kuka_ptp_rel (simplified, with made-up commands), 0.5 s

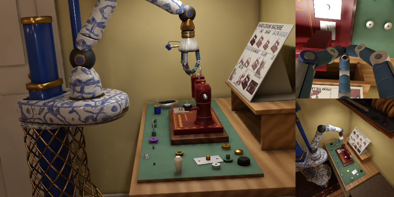R joints -21 25 11 97 -5 59 -54, 466 232 224, 0 0 -100, 5 100 0, 7, tips 0 -11 146, 10 6 147, -11 6 146. Torso joints 520. Base. Camera 952 -1275 482, -41 88 -23, 91 41 -7

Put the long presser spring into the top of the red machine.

PTP_REL {A1 3.56, A2 3.21, A3 -1.70, A4 -14.55, A5 0.29, A6 11.18, A7 -2.48}
GRIP(0.0)
